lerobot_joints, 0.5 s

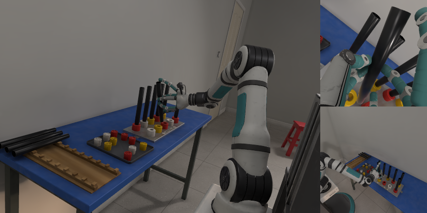R joints 59 19 107 91 65 -15, 557 -394 193, 96 16 -24, 8 -95 -31, 66, tips 0 -18 145, 97 -32 140, 12 17 148, -50 68 147, -17 -6 147. Torso joints 424. Base. Camera 46 652 475, 42 -87 -26, -87 -47 17
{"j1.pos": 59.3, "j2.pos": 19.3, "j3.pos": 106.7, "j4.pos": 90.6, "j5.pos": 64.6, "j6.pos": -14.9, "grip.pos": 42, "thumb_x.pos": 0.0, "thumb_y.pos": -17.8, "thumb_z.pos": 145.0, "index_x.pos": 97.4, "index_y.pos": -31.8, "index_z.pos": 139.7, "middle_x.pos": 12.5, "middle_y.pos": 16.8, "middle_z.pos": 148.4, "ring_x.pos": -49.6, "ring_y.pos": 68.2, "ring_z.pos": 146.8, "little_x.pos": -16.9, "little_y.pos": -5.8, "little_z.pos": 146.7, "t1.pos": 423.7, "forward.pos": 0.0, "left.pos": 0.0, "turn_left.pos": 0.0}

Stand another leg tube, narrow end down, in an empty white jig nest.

{"j1.pos": 66.1, "j2.pos": 31.5, "j3.pos": 94.4, "j4.pos": 99.2, "j5.pos": 70.2, "j6.pos": -6.4, "grip.pos": 32, "thumb_x.pos": 0.0, "thumb_y.pos": -12.5, "thumb_z.pos": 143.1, "index_x.pos": 97.5, "index_y.pos": -31.9, "index_z.pos": 139.7, "middle_x.pos": 3.3, "middle_y.pos": 3.3, "middle_z.pos": 140.5, "ring_x.pos": -49.6, "ring_y.pos": 68.2, "ring_z.pos": 146.7, "little_x.pos": -11.9, "little_y.pos": -2.9, "little_z.pos": 144.2, "t1.pos": 423.7, "forward.pos": 0.2, "left.pos": 0.0, "turn_left.pos": 0.0}
